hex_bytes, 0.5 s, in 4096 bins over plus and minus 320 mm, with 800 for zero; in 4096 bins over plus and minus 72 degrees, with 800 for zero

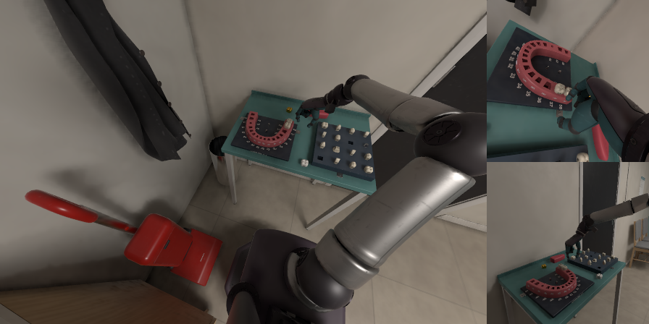R 275 512 560, 0 100 0, -75 0 66, 23, tips 15 20 124, 16 73 125, 7 43 74, -10 40 65, -21 39 58. Base. Camera 1416, 0 83 56, 100 0 0

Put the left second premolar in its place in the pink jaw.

6FE50480E7FC801B1FC758008008008008008008008008008017FE807800800800800800800
